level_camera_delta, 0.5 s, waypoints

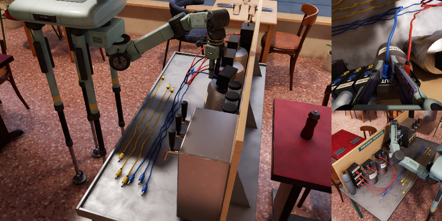R 201 644 1086, 2 100 4, 54 -4 84, 15. Base. Camera 922, 0 62 79, 100 0 0

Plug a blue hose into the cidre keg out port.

R502501479500481498485 B500500500
